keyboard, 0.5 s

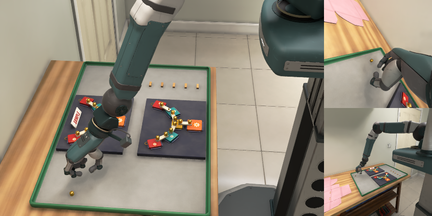R -215 898 759, 2 100 -1, -93 1 -37, 8, tips 18 30 106, 18 64 108, 6 44 74. Base. Camera 945, -1 66 75, 100 1 0

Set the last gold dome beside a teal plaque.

> a28 f20 s21 i1 q2 x1
